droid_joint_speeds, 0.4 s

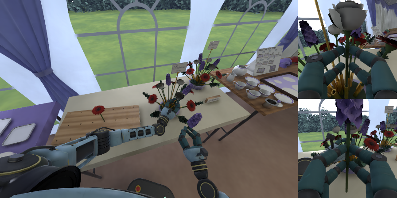R joints -16 49 -47 127 85 41 26, 399 -106 214, 93 36 10, 36 -93 -4, 2, tips 19 -8 132, 19 10 132, -19 9 131, -19 -10 131. L joints 35 12 -73 71 94 44 23, 605 -44 188, 91 -36 18, -32 -92 -22, 6, tips 19 11 131, 19 -12 132, -19 -12 131, -19 10 132. Torso joints 742. Base. Camera 130 18 683, 67 17 -72, 24 -97 0

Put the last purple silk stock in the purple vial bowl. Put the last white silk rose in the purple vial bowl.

[0.00, 0.00, 0.00, 0.00, 0.00, 0.00, 0.00, 1.00, 0.000, 0.000, 0.000, 0.000, 0.000, 0.000, 0.000, 0.000, 0.000, 0.000, 0.000, 0.000, -0.20, 0.30, 0.08, 0.63, 0.36, 0.07, -0.50, 0.85, 0.000, 0.008, 0.000, 0.000, -0.007, 0.000, 0.000, -0.004, 0.000, 0.000, 0.009, 0.000, 0.000, 0.000, 0.000, 0.000]
